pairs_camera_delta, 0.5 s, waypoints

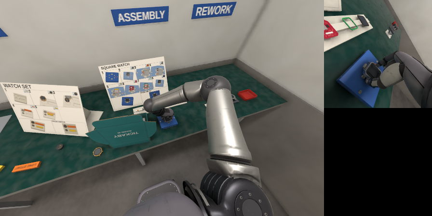R 37 65 691, 3 64 77, 95 -26 18, 23, tips 13 13 104, 13 60 106, 5 38 52, -8 36 46. Base. Head -19 51. Camera 615, 0 -63 -78

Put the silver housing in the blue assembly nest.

position x=+0 y=+2 z=+3 grip=-15 thumb thumb_x=+0 thumb_y=+2 thumb_z=+0 index index_x=+0 index_y=-3 index_z=+0 middle middle_x=+0 middle_y=+0 middle_z=+0 ring ring_x=+0 ring_y=+0 ring_z=+0 | base forward=+0 left=+0 turn_left=+0.0
